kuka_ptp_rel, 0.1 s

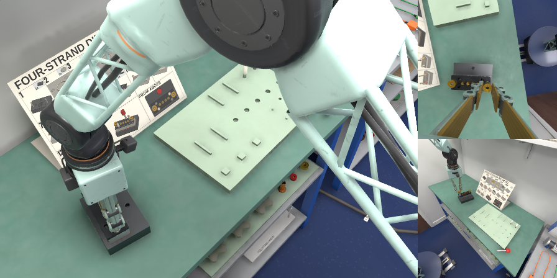R joints -12 42 103 -1 35 -59, 783 164 130, 0 -1 -100, -95 31 0, 26. Torso joints 148. Camera 293 377 1041, 42 -44 -79, -72 -69 0

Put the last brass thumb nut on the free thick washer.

GRIP(0.0)
